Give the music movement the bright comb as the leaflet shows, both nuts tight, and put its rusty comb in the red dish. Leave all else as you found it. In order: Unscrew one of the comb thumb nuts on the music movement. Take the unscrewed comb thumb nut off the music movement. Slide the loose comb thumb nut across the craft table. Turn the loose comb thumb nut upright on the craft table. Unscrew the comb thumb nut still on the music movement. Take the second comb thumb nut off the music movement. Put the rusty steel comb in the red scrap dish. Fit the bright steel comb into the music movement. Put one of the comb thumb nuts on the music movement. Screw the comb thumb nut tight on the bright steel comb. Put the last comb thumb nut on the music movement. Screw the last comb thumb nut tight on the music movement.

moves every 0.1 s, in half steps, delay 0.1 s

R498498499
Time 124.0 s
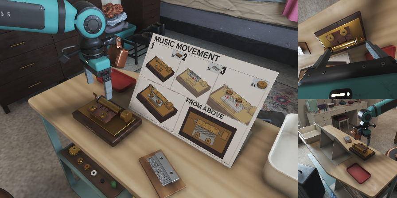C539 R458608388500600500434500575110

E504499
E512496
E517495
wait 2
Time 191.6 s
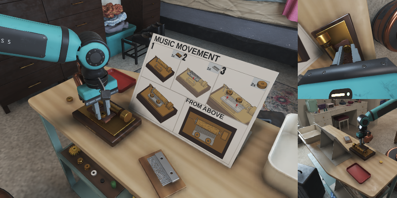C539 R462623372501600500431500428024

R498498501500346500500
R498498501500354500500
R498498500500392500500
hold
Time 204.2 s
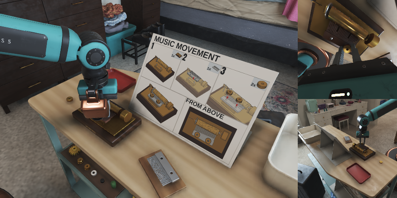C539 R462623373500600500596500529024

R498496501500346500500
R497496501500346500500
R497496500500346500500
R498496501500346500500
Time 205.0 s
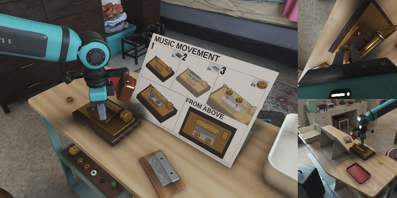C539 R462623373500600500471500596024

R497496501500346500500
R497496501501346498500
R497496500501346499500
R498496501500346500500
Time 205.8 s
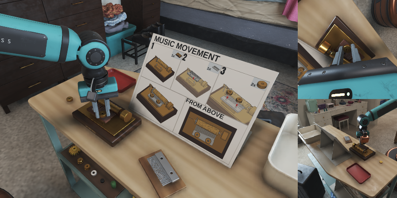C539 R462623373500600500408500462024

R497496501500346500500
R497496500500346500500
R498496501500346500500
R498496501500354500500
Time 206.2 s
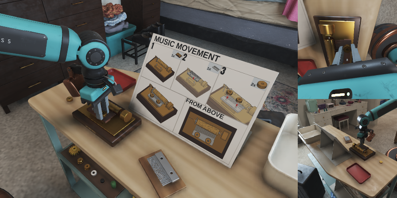C539 R462623373500600500466500406024

R498496500500394500500
R498496500500438500500
hold
hold
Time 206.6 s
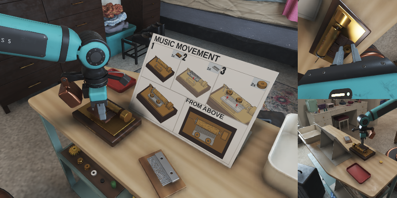C539 R462623373500600500521500402024

hold
hold
R498496500500544500510
R498496500500590500500
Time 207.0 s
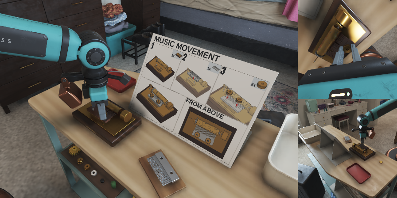C539 R462623373500600500520500402034

R498498500500628500500
R498498500500644500500
R498498500500648500500
R498498501500650500500
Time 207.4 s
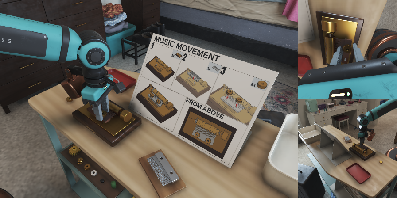C539 R462623373500600500459500409034

R497498499502650499500
R497498500501650499500
R498496499501648498500
R498496499500648500500
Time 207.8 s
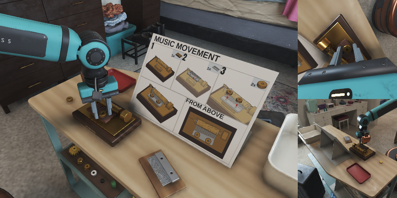C539 R462623373500600500403500477034

R498498500500650500500
R498498500500650500500
R498498500500650500500
R498498501500650500500
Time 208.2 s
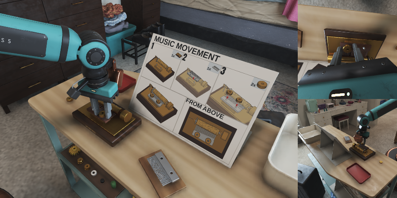C539 R462623373500600500411500546034

R497498499500650500500
R497498500500650500500
R498496499500648500500
R498496499500648500500
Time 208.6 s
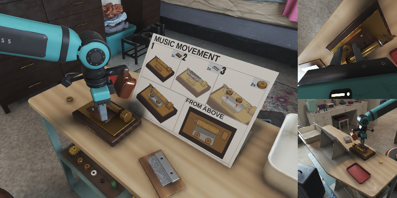C539 R462623373500600500472500596034

R498496500500650500500
R498498500498650500500
R498498500498650500500
R498498501498650501500
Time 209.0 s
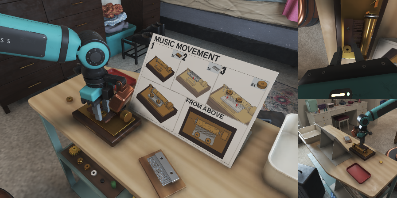C539 R462623373500600500551500586034

R497498500500650500500
R497498500500650500500
R498498499500648500500
R498498499500648500500
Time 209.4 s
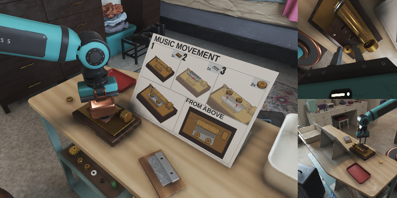C539 R461623373500600500597500523034

R498498500500650500500
R498496500500642500500
R498496501500604500500
R500496500500560500500
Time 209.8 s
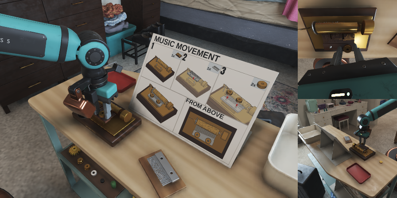C539 R462623373501600500581500441034

hold
hold
R497498500
R497498500500500500466
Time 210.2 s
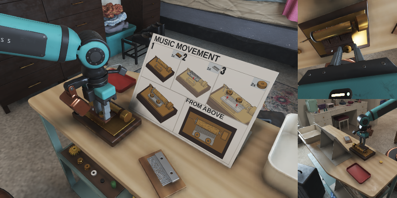C539 R462623373500600500574500433034

hold
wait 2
R497498500500494500500
R497498500500458500500
R497496500500416500500
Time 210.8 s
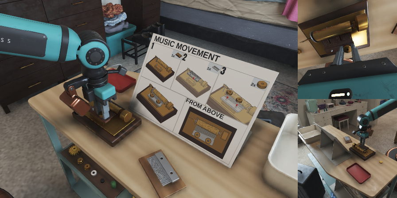C539 R462623373500600500575500434023

R497496500500382500500
R497496499500366500500
R497494499500362500500
R498494500500360500500
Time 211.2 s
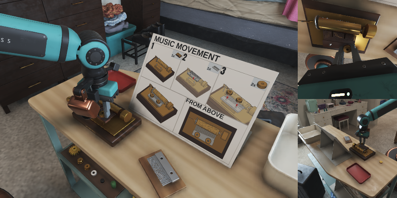C539 R462623373500600500598500479023

R498494500500358500500
R498492500500358500500
R498492499500358500500
R498492499500358500500
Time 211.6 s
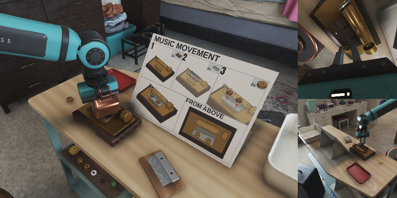C539 R462623373500600500580500560023

R499492499501358499500
R498492501502358499500
R498492501502358499500
R498492500500358500500
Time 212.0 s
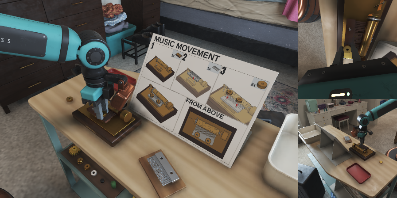C539 R461623373500600500525500597023

R498492500500358498500
R498492500500360498500
R500492500501360498500
R499492502500358500500
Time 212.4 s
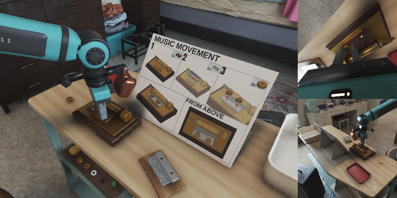C539 R462623372500600500450500587023

R499492502500358500500
R498492501500358500500
R498492501502358499500
R498492501502366499500
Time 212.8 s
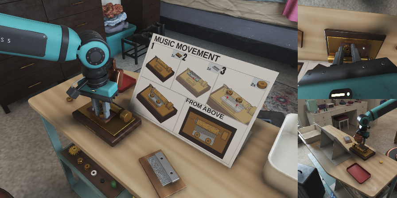C539 R462623372500600500402500519023

R498494500500402500500
R498498500500442500500
hold
hold
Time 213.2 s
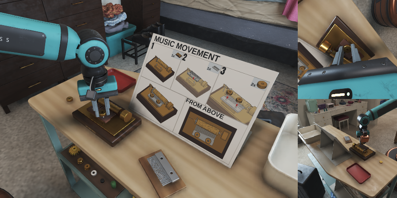C539 R462622373500600500405500468023

hold
hold
R497480501500502500500
R492464505500506500500
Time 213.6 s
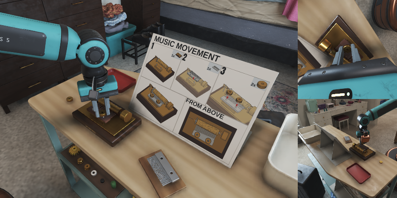C539 R462622373500600500406500466023

R477460517500516500500
R459468532500530500500
R442482546500542500500
R434490554500548500500
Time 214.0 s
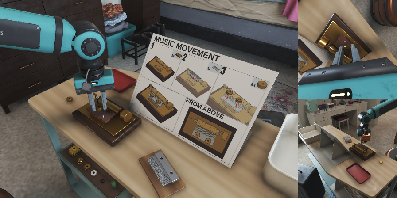C539 R458617376500600500403500475023

R430496556500550500500
R431500556500552500500
R429500556502552500500
R429498557502552500500
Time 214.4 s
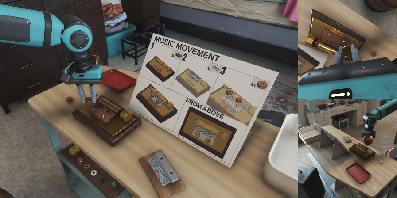C539 R448617384500600500400500502023

R429498556502552500500
R429500556500552502500
R430506557500552502500
R432516554501550502500
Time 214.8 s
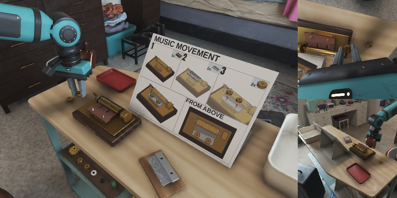C539 R437617393500600500405500530023

R444552546500542500500
R458586534500530500500
R476604519502518499500
R489600509
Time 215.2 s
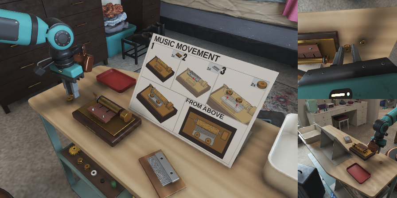C539 R429626400500600499414500550023

R494576501
R497552499
R497530499500500500500
hold
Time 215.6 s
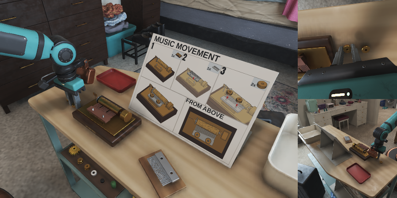C539 R428638401500600500415500553023

R499504498
R499500498500500500516
hold
R499498498
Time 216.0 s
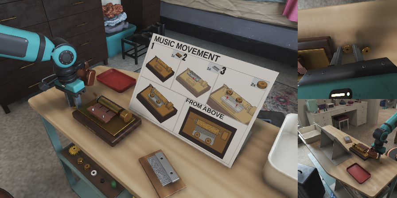C539 R428639401500600500415500553039

hold
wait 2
R499484498
R499466498
R499436498
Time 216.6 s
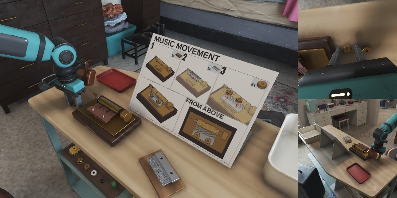C539 R428638401500600500415500553039

R501410497500500500506
R511392491500502500500
R526390477500504500528
R551416454500508500500
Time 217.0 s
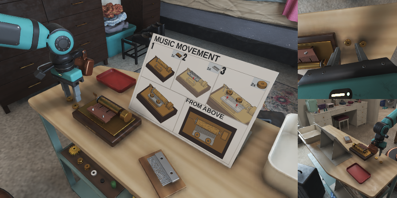C539 R428625400500600500415500553056

R575448434500510500519
R591478423500512500500
R598496416500514500518
R596502417500514500500
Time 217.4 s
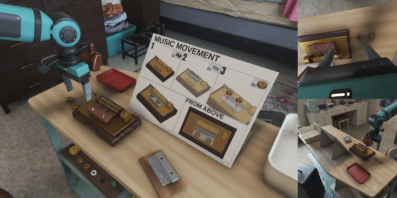C539 R440617391500600501418500557096

R589504422499514498507
R572504436499510498500
R554504453499508498500
R533502471
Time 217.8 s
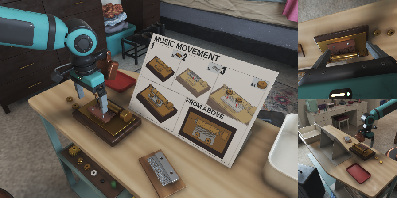C539 R454618379500600501423499563110

hold
R505498493
hold
hold
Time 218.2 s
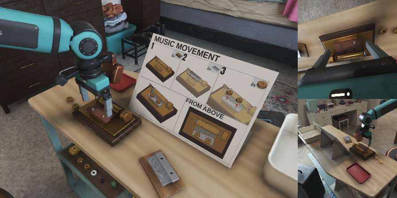C539 R457618377500600500423500564110

hold
R496508498
R496518498
R496530498
R497534500
